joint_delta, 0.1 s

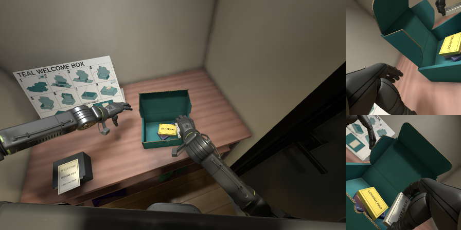R joints 4 17 -43 116 -16 -55 36, 455 -11 941, 37 11 -92, 88 29 38, 65, tips 13 -4 105, 17 73 105, 3 73 106, -11 73 103, -23 70 92. L joints 44 67 -76 104 40 -19 26, 511 259 935, 23 -7 -97, -81 54 -23, 81, tips 13 10 103, 18 -89 104, 3 -90 105, -11 -90 102, -24 -88 86. Torso joints 847. Base. Head 3 54. Camera 125 5 1507, 58 3 -81, 5 -100 0

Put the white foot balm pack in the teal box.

R586432466417549427484485t499511502i500495500m500497500r500497500l500500500 L702466300410963521059500t500500500i500500500m500500500l500500500 B500500500
